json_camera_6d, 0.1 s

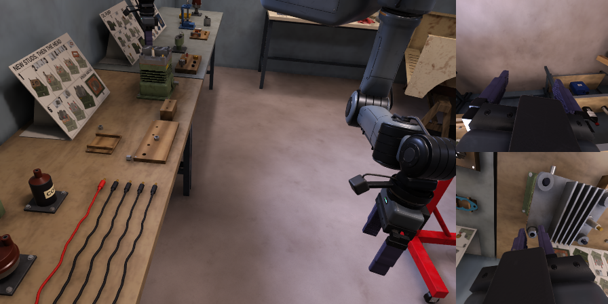R -371 -510 1501, -8 82 56, 36 55 -75, 26. L 285 184 623, -19 84 50, -25 45 -86, 94. Base. Camera 673, 8 -82 -57
{"right": {"position": [-0.371, -0.510, 1.501], "rotation": [0.931, -0.144, 0.336, 0.357, 0.551, -0.754], "gripper": 0.026}, "left": {"position": [0.285, 0.184, 0.623], "rotation": [0.949, 0.290, -0.122, -0.249, 0.454, -0.856], "gripper": 0.094}, "base": [0.000, 0.000, 0.000]}

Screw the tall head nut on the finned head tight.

{"right": {"position": [-0.372, -0.510, 1.501], "rotation": [0.851, -0.237, 0.469, 0.519, 0.517, -0.680], "gripper": 0.000}, "left": {"position": [0.285, 0.184, 0.623], "rotation": [0.949, 0.290, -0.122, -0.249, 0.454, -0.856], "gripper": 0.094}, "base": [0.000, 0.000, 0.000]}
